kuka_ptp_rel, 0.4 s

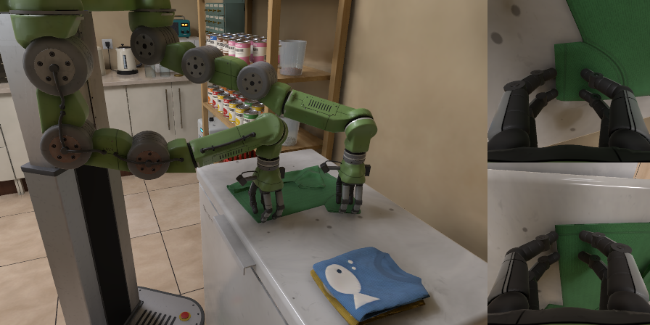R joints -30 -5 66 43 134 131 31, 475 35 18, -2 3 -100, -66 75 3, 30, tips 19 -23 147, 18 23 146, -18 23 147, -18 -23 146. L joints -6 74 -7 12 150 94 78, 701 145 18, 0 3 -100, -19 98 3, 34, tips 19 25 147, 18 -25 147, -18 -25 147, -18 25 147. Torso joints 713. Base. Camera 631 -796 560, -23 88 -42, 96 26 1

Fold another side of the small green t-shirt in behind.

R: PTP_REL {A1 0.10, A2 0.44, A3 -1.32, A4 0.14, A5 0.79, A6 -1.18, A7 0.66}
R: GRIP(29.7)
L: PTP_REL {A1 0.00, A2 -0.74, A3 -1.18, A4 2.69, A5 -0.42, A6 1.04, A7 -0.46}
L: GRIP(34.3)
